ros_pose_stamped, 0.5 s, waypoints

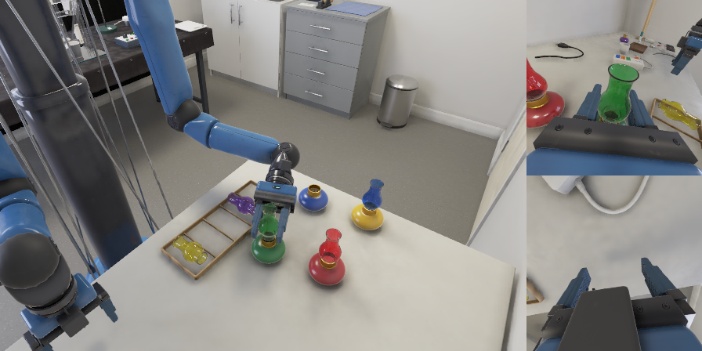R 415 -259 54, 0 0 -100, 0 -100 0, 94. L 534 113 88, 44 -86 -26, -89 -46 0, 46. Base. Camera 839 -258 654, -50 59 -64, 76 65 0
right_pose: {position: {x: 0.4149, y: -0.2592, z: 0.0535}, orientation: {x: -1.000, y: 0.001, z: 0.000, w: 0.001}}
right_gripper: {position: 0.0940}
left_pose: {position: {x: 0.5345, y: 0.1133, z: 0.0882}, orientation: {x: 0.677, y: -0.412, z: 0.519, w: 0.319}}
left_gripper: {position: 0.0460}
base: {forward: 0.0000, left: 0.0000, turn_left: 0.000}

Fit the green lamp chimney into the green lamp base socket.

right_pose: {position: {x: 0.4149, y: -0.2592, z: 0.0536}, orientation: {x: -1.000, y: 0.001, z: 0.000, w: 0.000}}
left_pose: {position: {x: 0.5348, y: 0.1133, z: 0.0741}, orientation: {x: 0.677, y: -0.412, z: 0.520, w: 0.319}}
left_gripper: {position: 0.0366}
base: {forward: -0.0001, left: 0.0001, turn_left: 0.000}
